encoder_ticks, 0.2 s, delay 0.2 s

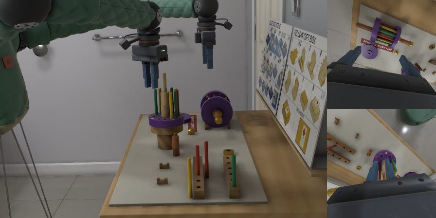R joints 118 54 -113 122 -77 81 19, 648 -232 233, 0 0 -100, -70 71 0, 20. L joints 100 28 -94 87 -82 91 -122, 863 57 242, 0 0 -100, 0 -100 0, 110. Torso joints 616. Camera 646 -1591 509, 2 97 -26, 100 -4 -5
3388,2661,759,3434,1172,2971,2264,20,3180,2366,979,3033,1114,3081,665,110,616

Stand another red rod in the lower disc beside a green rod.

3356,2731,738,3384,1125,2975,2077,25,3180,2367,979,3033,1114,3081,664,110,616
